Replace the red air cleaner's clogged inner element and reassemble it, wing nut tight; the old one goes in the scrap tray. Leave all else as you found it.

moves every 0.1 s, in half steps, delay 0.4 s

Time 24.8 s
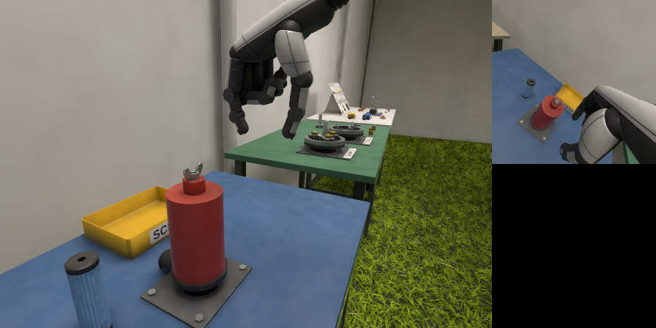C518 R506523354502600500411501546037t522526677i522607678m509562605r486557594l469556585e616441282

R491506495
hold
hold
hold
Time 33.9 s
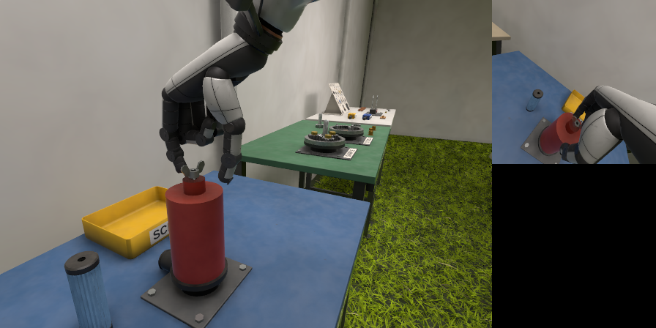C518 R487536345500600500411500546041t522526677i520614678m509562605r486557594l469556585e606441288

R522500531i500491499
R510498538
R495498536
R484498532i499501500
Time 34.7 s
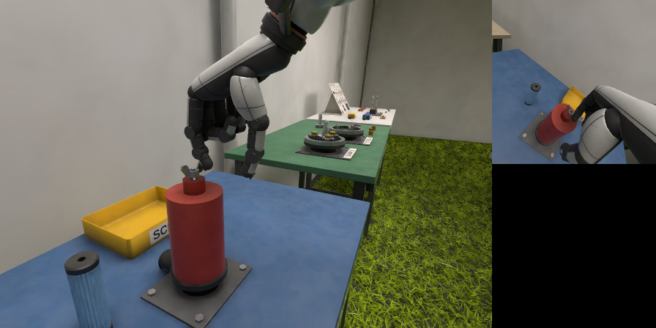C518 R493536353500600500411500545035t522525677i522602677m509562605r486557594l469556585e607441288

R482498471i500501500
R491498467
R500498477
hold
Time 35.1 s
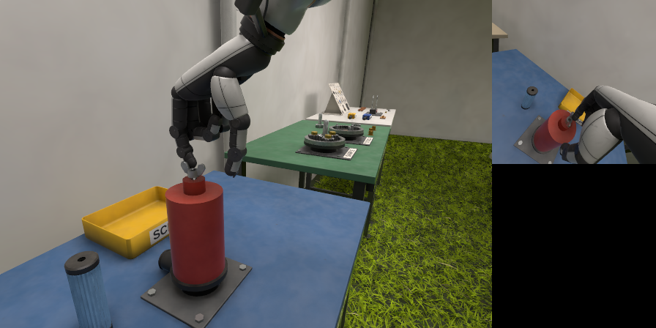C518 R486536352501600500411501546037t522526677i522606678m509562605r486557594l469556585e602442291

hold
hold
R496500502t500505500i500495500
R490500506t500511500i500490500
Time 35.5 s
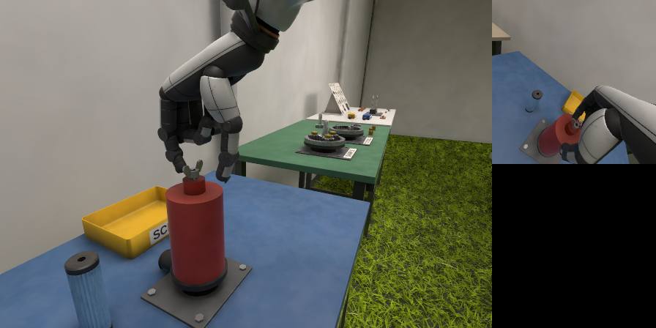C518 R485536347500600500411500546037t522526677i522607678m509562605r486557594l469556585e603441290

R485500505500498500500t500512500i500488500
R485500505t500511500i500487500
R487502506t499510500i500487500
R487500506t499510500i500494500
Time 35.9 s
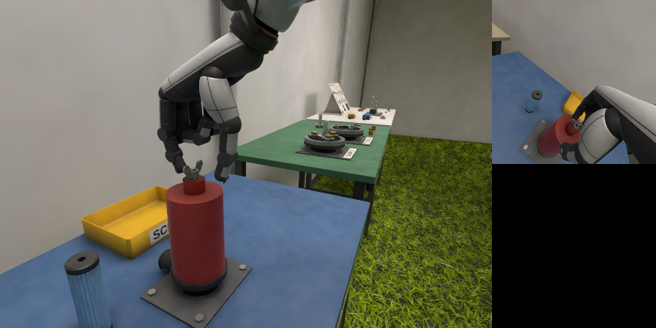C518 R484536348500600500411500546030t522531677i522602678m509562605r486557594l469556585e602442290

R487500506500498500500t500503500i501494500
R490500506t500504500
R495500504t500502499i500496499r500500499
Rt501508498i501492497m500500497r500500497l501500498
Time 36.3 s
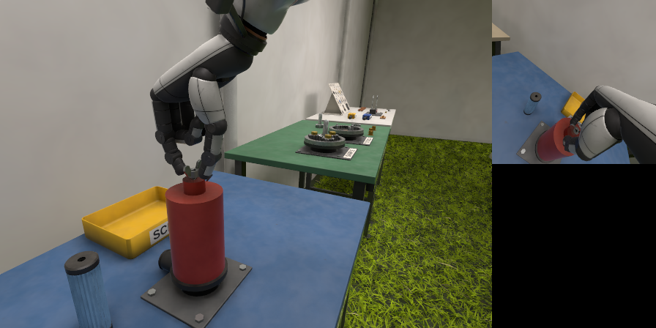C518 R480536349501600500411501545008t521545677i522587679m509562605r486557594l469556585e599442292

Rt500501500i500498500m499500500r500500499l501500500
Rt500503499i500496499m500500499r500500499l501500499
Rt499498501i499503501m500500502r500500502l500500501
Rt500502501i500498501
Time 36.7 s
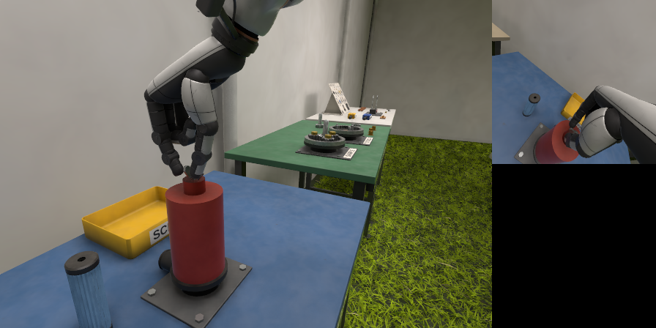C518 R478537350501600500410501544001t522550676i523581677m509562604r486557593l469556584e597443293

Rr500500501
Rt500505500i501495500
Rt500505500i501494500
Rt500505500
Rt500503499i500496498
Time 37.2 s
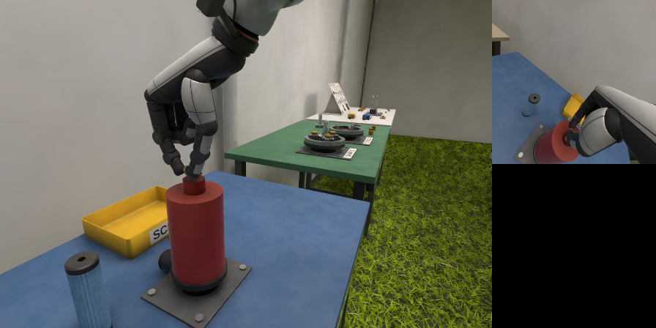C518 R478537350501600500410501544000t521551677i523580678m509562605r486557594l470556584e597443293

Rt501508497i502491496m500500497r500501497l501500497
Rt501514495i502486494m500499495r500500496l501501496
Rt501514495i502486494r500500496
R500496500t501514495i502485494m500500495r500500496l501501496
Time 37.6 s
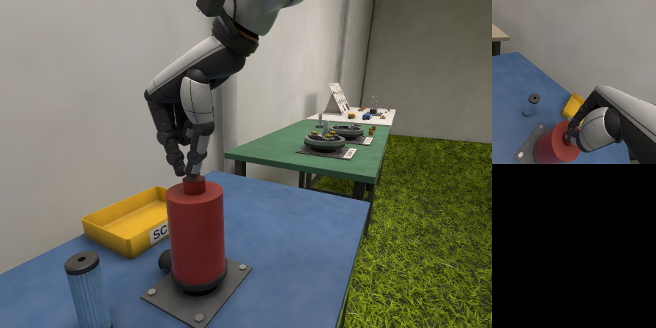C518 R478536350501600500410501544000t521555677i523577679m509562605r486557594l469556585e597442293

R500486500m500500495r500500496
R503474502m500500496r500501496l501501497
R513464517m500500496r500501496l500501497
R524464535m500500496r500501496l500501497
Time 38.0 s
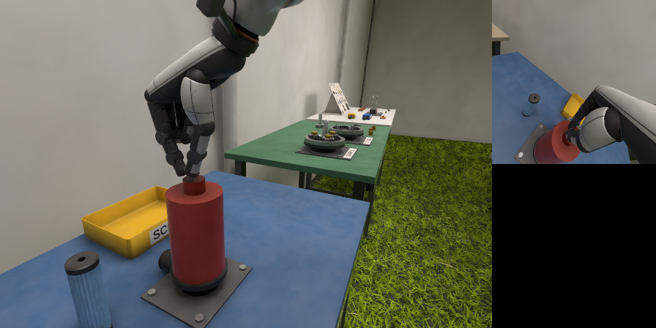C518 R478537350501600500410501544000t521556676i523576678m509561601r486557590l470557581e597443293

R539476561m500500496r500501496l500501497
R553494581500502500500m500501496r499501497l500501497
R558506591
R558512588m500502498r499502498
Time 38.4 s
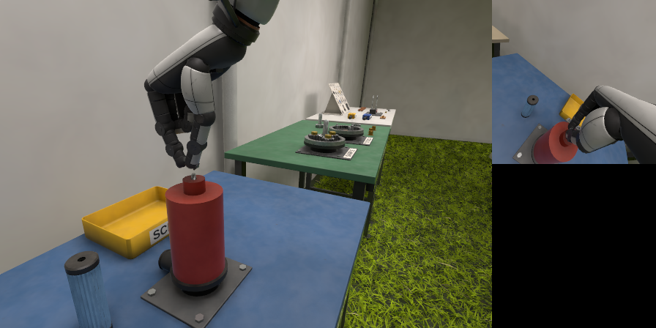C518 R480531353501600500410501544000t521556676i523576678m509561595r486558584l470558576e599442293

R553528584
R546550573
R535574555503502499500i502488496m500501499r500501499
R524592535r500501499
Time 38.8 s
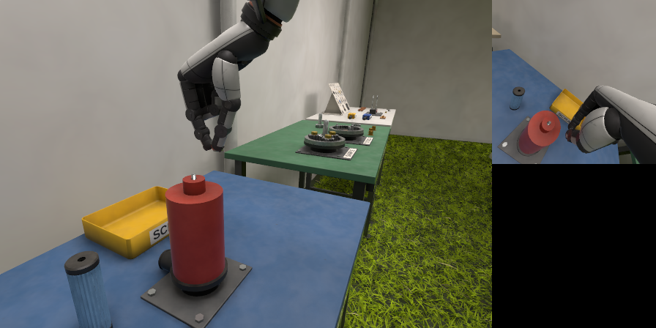C518 R490530370500600499411500545000t521556676i523576678m509563591r486559581l469559573e599443296

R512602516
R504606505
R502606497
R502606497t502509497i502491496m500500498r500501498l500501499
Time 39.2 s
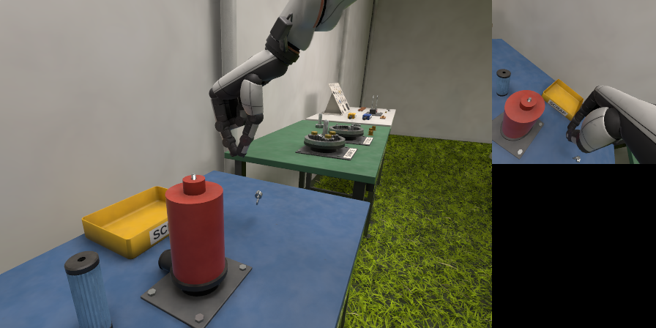C518 R499543384500600499411500545000t520558675i524573677m509564589r486560580l469559573e596444303

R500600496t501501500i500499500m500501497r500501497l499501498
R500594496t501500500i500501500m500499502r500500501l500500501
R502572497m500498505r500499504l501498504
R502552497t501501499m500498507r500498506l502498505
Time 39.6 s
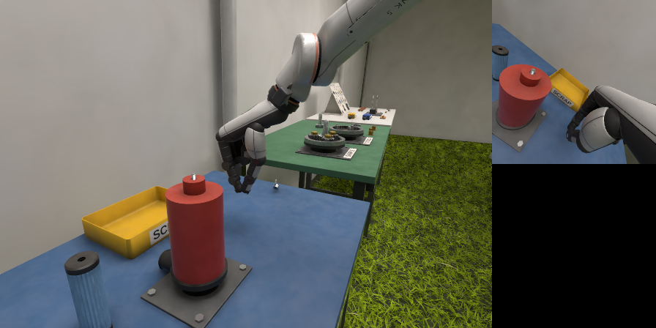C518 R500566386500600499411501545000t520558676i524573678m509565589r486561579l469559572e589448311

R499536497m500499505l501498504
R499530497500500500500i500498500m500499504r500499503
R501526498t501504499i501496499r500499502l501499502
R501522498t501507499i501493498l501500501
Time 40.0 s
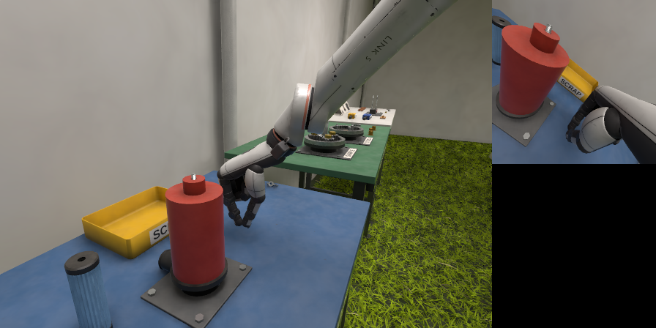C518 R500584386500600500411500546000t521556676i524575678m509563591r486560581l469559574e583452317

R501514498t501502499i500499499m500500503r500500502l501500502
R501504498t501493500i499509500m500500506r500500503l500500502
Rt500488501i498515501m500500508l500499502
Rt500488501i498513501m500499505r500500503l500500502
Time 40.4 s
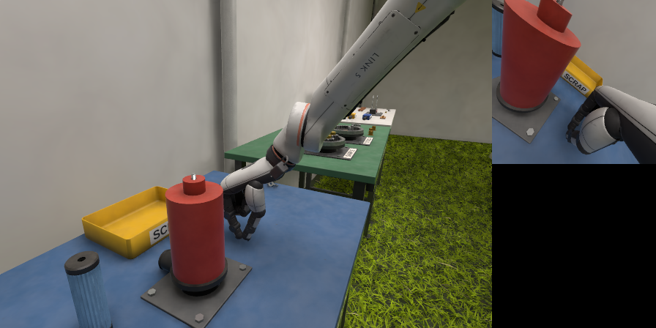C518 R500591385500600500411501546000t521556675i524574678m509562596r486558585l469557578e580455320

Rt500494501m500500503r500500503l500500502
Rl500500502
Rr500500503l500500502
Rr500499502l501500502
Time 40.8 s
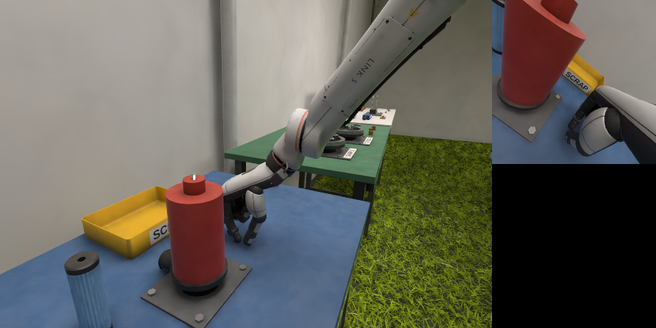C518 R500593385500600500411500546004t521548676i523585678m509562604r486558588l469556580e580455321

R502482501t500496500i499505500r500499502
R502452501t500493500i499508500l501499501
R500422500l500499501
R501404498i500504500
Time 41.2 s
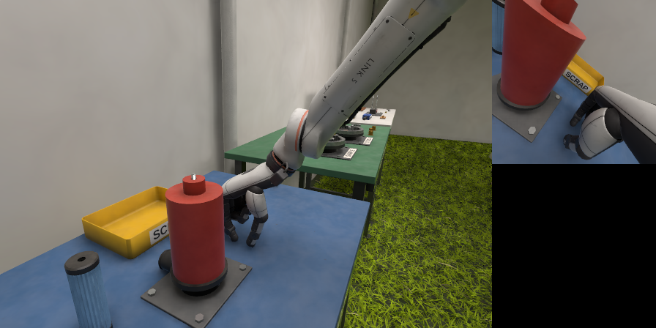C518 R500592385500600500411500546009t521544677i522588678m509562605r486558592l469556583e580455321

R501396498
R501394498
R501392498
R500392496
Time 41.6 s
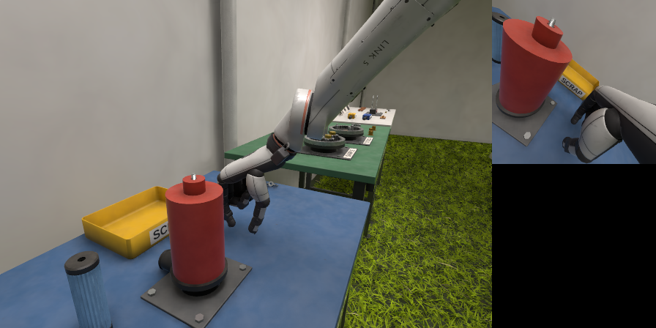C518 R500578386500600500411500546020t521538677i521596678m509562605r486557593l469555584e586450314

R491400483497500501500t500495500i499505500
R479408465494500503500t500491500i499509500
R467428444488500505500i500508500
R457452427484500507500
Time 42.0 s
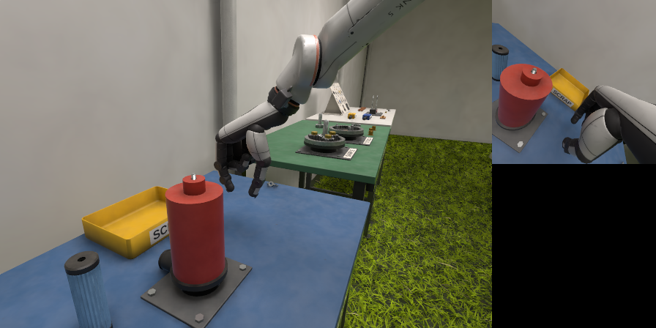C518 R500555385500600500411500546020t521538677i522596678m509562605r486557593l469555584e594445305

R450478418482498508500
R446492414482498508500
R452500422483500509500
R462504434486500508500i500499500
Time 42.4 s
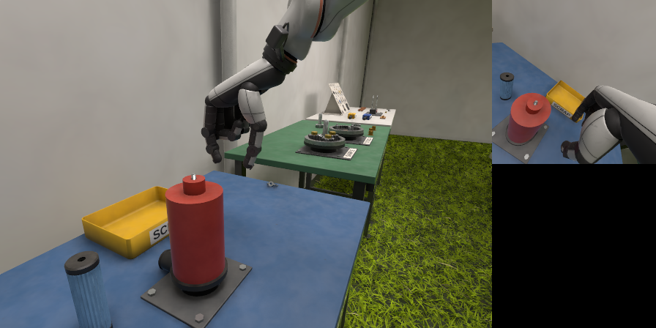C518 R493539374496600493411500546033t521529677i521605678m509562605r486557593l469555584e597443299

R477512459490500506500t500502500i500498500
R489526482t501508499i501493499m500500499r500500499l501500499
R499528495t500503500i500497500m499500500r500500501l501500500
R501516498t500506500i499493500
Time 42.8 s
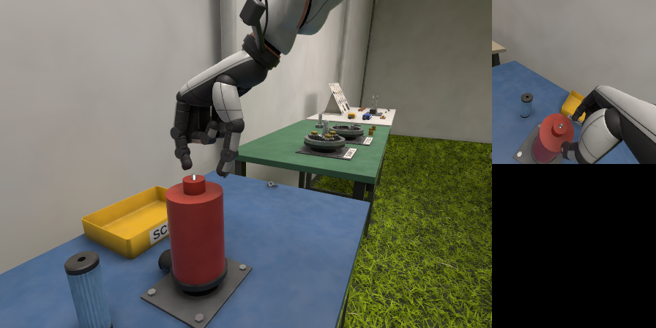C518 R482539357491598482411500546033t521529677i522605678m509562605r486557593l469555584e596443297

R502504501t500509500i500490500m500500501
Rt500510500i500488500
Rt500506499i500493498m500500499r500500498l500500499
Rt501513496i502487495m500500496r500500496l500500497
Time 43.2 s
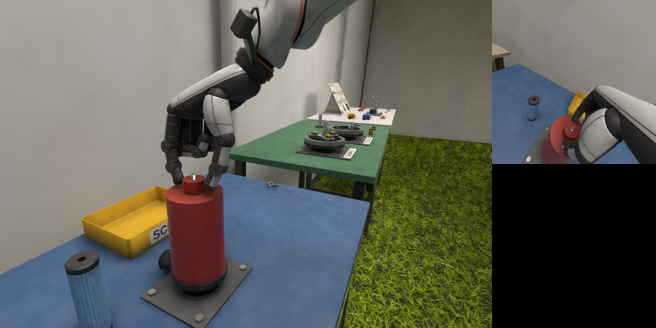C518 R480544354490597480411500546026t521534677i522600678m508562605r486557594l470555584e595444298

Rt502520494i503480493m500499495r500500496l501500496
R503484499m500500495r500500496l501501496
R503462499t502521494i503479494m500500495r500500496l501501496
R500430500t501521494m500500496r499500496l501501496
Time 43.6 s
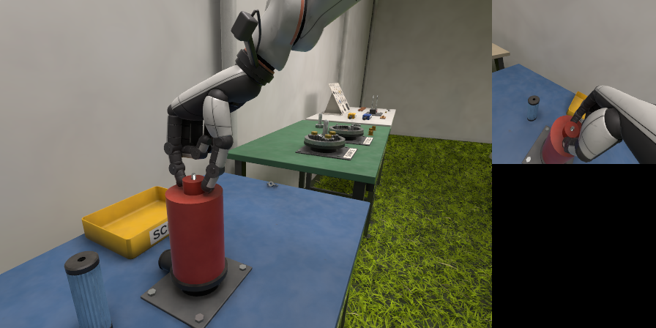C518 R480544354490597480411500546017t522539676i522593678m509562604r486557592l470555583e595444298

R502402501m500500496r499501496l500501497
R503388499m500500496r500501496l500501497
R503390499m500500496r500501496l500501497
R503392499m500500496r500501496l500501497
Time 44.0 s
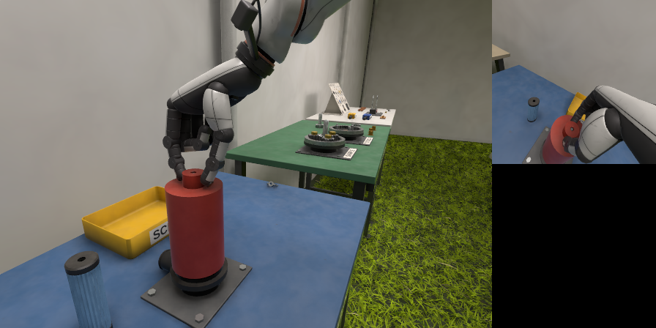C518 R480537354490597480411500546016t522540676i522593677m509562597r486557587l470556578e597443297

R503390499
R512392503m500502498r499502498l500501498
R528398507
R553416512500504500500
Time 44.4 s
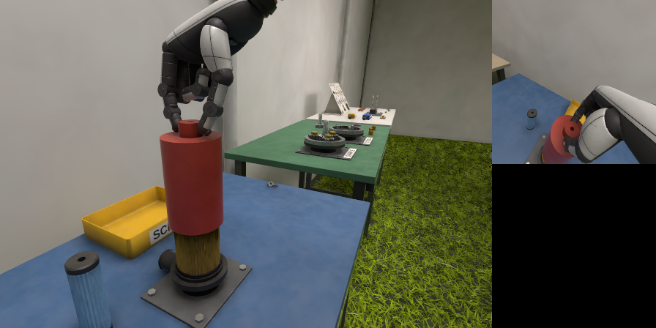C518 R480514354490597480411500546016t522540676i522593678m509562592r486558582l470558574e601442294

R580438518500510500500m500501499r500502499
R596468521498512499500
R603488522498512499500
R604508523498512499500
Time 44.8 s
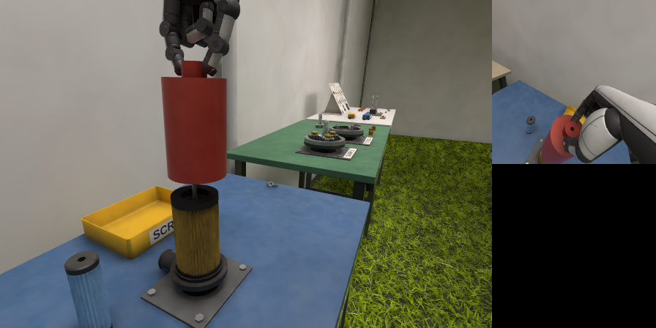C518 R486493356489598481412500547017t522540676i522593678m509563590r486560580l469559572e604441291

R602524524499512497500
R588546520499510497500
R569570516499508497500
R547592511
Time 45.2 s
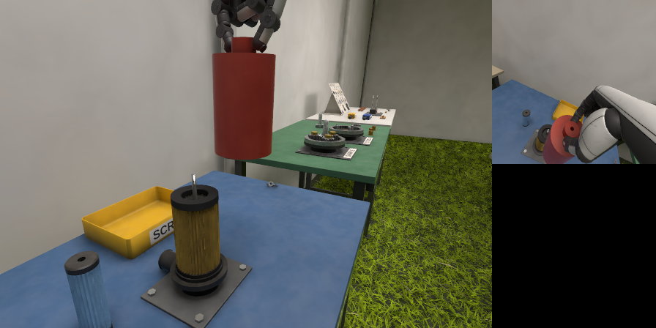C518 R507490361486597481417499556017t522540676i522593678m509564589r486561579l469559572e614441282

R525600505
R510604503502500497500
R503604502
R503604499
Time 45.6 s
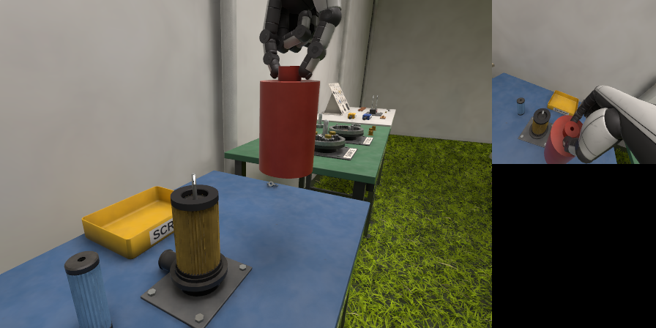C518 R522504364485597481420500560017t522540676i522593678m509564589r486561579l469559572e619442275

R503604499
R500600500
R500592500
R501574498
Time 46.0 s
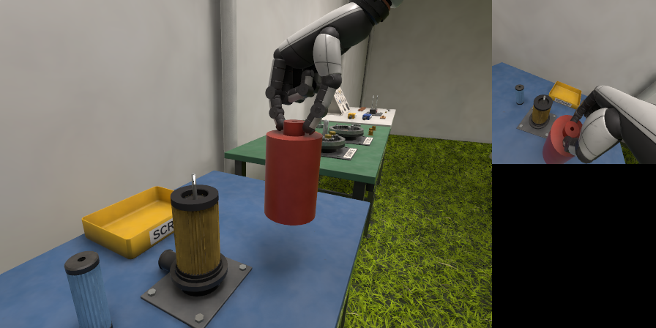C518 R524527365487597482420501560017t522540676i522593678m509564589r486561579l469559572e617441277

R503550499
R503534499
R500526500
R501520498t501510498i501490498
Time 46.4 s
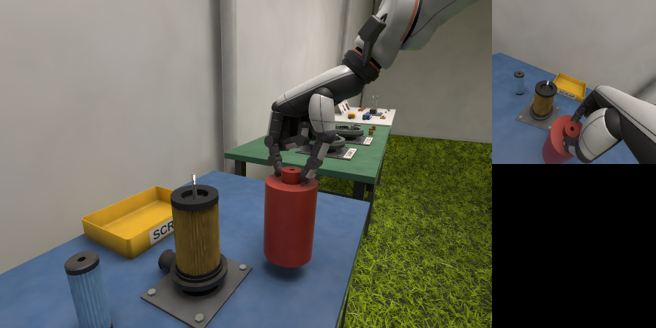C518 R524547365487597482420501560017t522540676i522593678m509564589r486561579l469559572e613441283

R501512498t501500500i500499500
Rt500499500i500501500
Rt500499500i500501500
Rt500499500i500502500
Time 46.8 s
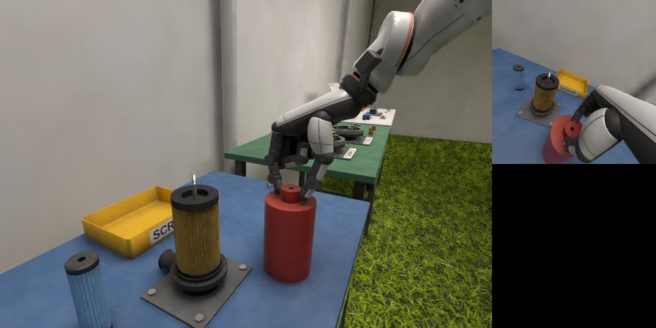C518 R524554365487597482420501560017t522540676i522593678m509564589r486561579l469559572e611441286

Rt500498500i500503500
R500500500t500492500i500507500m500498506r500498505l501498505
Rm500499508l500498504
Rt500495500m500500508r500497509l501498508
R500494500i500502500m500500508r500499506l501499505
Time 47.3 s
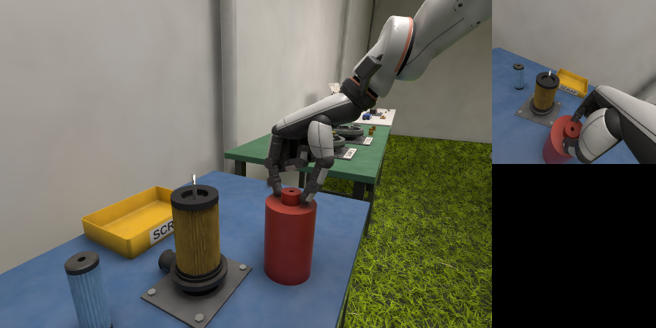C518 R524554365487597482420500561021t521537676i522596678m509564589r486561579l469559572e611441286

R498470499t500494500i500507500m500499507r500500505
R490446497t500498500i500503500m500499506r500500503l500500502
R466440492500496500500t500493500i500506500r500500503l500500502
R437448485500492500500t500490500i499510500l500500502
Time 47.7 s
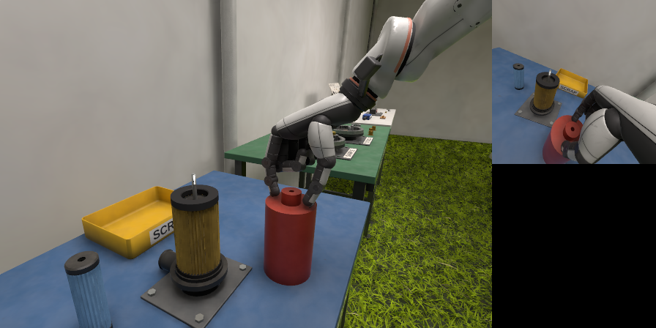C518 R524554365487597482420500561031t521530676i522602678m509563598r486558587l469556579e611441286

R417470480500490500500t500485500i499515500r500499502l501500502
R406490479500488500500t500485500i500515500l501500502
R405500478499488502500r500499501
R401500476499488502500
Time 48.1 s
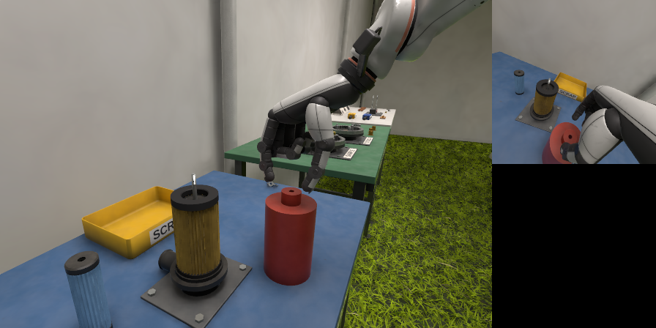C518 R518544363487598482419500559040t521524676i522609678m509562605r486558592l469556582e612441284

R403500477501490503500
R409502478500490504500
R436518484
R464534491500496504500t500504500i500497500
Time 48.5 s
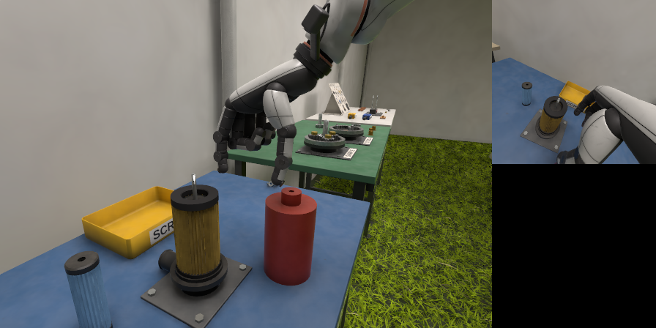C518 R498541359490598481414501552065t521508676i521626678m509562605r486557594l470556584e604442293

R489538496t500505500
R500534500t500510500i500492500m500500497r500501497l500500498
R504522500499502502500t500505500i500496500m499500500r499500500l500499500
R502510501t500508500i500493500r500500501
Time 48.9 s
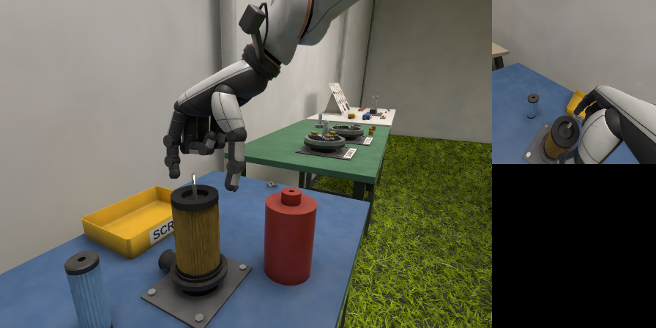C518 R481544355491598480411501546065t521507676i521626678m509562605r486557594l470556584e594444298

R502502501t500504500i500495500m500500502
Rt500499500i500495500
Rt500503500
Rt501511499i501491499m500500496r500501496l500501497
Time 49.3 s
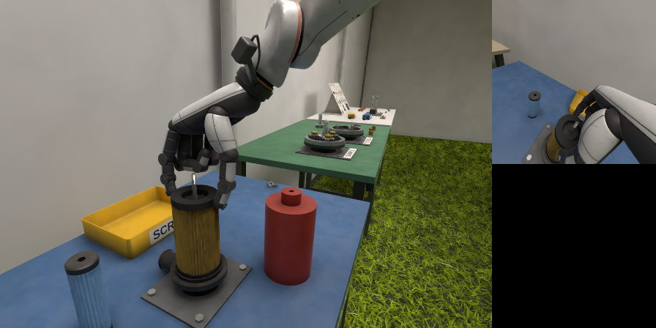C518 R480550354490597480411500546054t521516676i521619678m509562604r486557593l470555584e592444300

R503496499t501519499i501484499r500500496l501501496
R503476499i501484499m500500495r500500496
R503450499t501520498i501482498m500500495r500500496l501501496
R502418501r500500496
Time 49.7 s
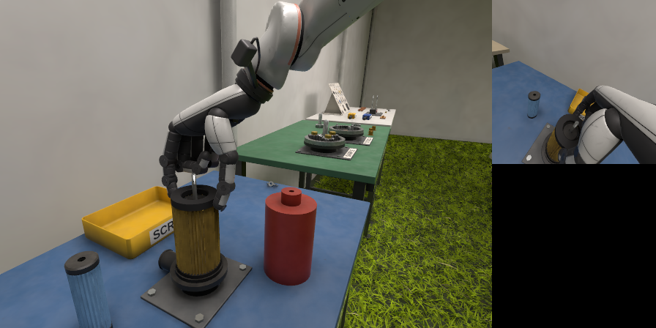C518 R480551354490597480411500546051t521517676i522615678m509562604r486557593l470555583e592444300

R502398501i502481498m500500496r500501496l501501497
R503390499m500500496r499501496l500501497
R503392499
R500392500m500500496r499501496l500501497
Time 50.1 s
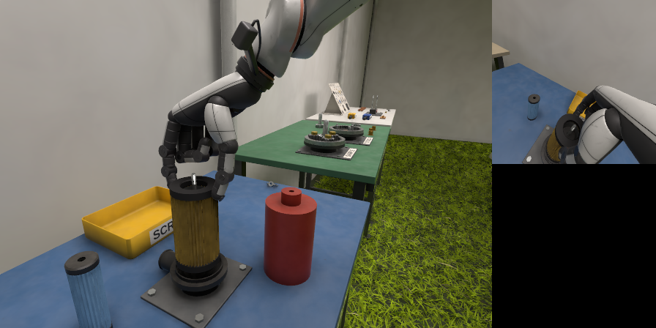C518 R480541354490597480411500546049t522519677i521615678m509562598r486557587l470557578e596443298

R501394498m500501496l500501497
R509396492
R518402480500498500500i501481498m500502498r500502498l500501499
R537430456500496500500
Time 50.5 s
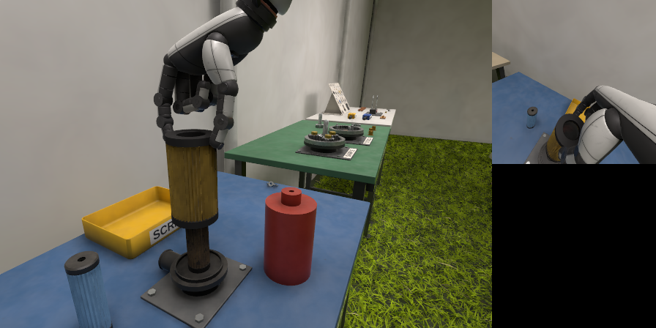C518 R480519355489597480411500546049t522519677i522615678m509562593r486558583l469558575e600442294

R556458435500492500500
R567482423498492499500
R565498422498492499500
R564516424498492499500
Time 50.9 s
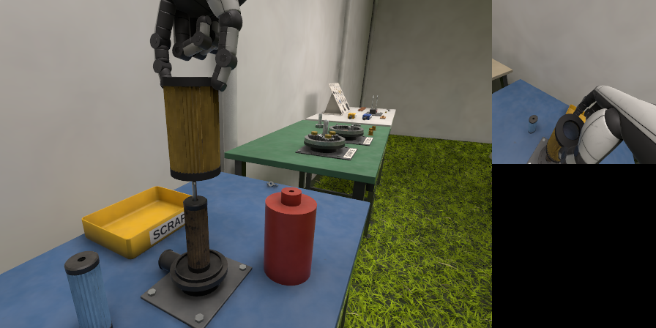C518 R484499350490597480411500545050t522519677i521615678m509564589r486560580l469559572e605441290

R562532427499492497500
R550558441499492497500
R534580457
R520596477
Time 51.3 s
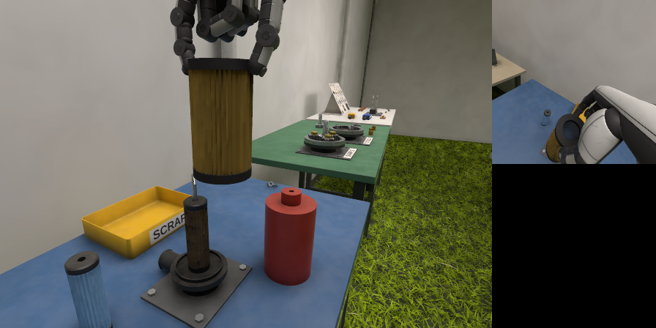C518 R498499333490597480409499540050t522519677i521615678m509564589r486560580l469560572e622442278

R510598490
R504602498
R502604501
R502604501
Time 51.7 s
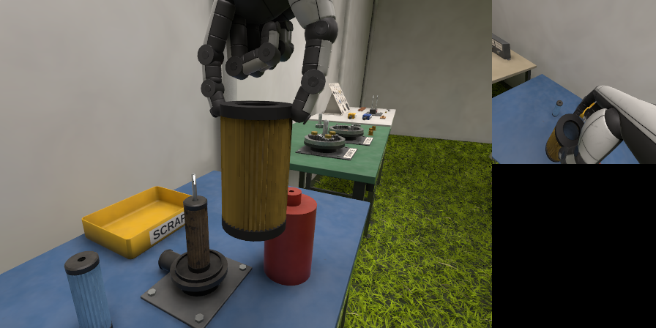C518 R506515323492598480407500537050t522519677i521615678m509564589r486560580l469560572e631444273

R502600501
R502592501
R502582501
R502560501t500519498r500501499
